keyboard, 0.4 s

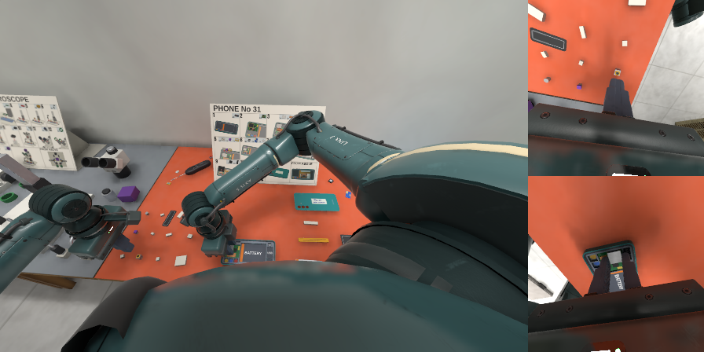R -102 537 209, 20 98 -2, 5 1 100, 20. L -368 479 186, 0 100 1, -6 1 -100, 0. Base. Head -34 47. Camera 558, 0 73 68, 100 0 0

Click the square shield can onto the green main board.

R> z5
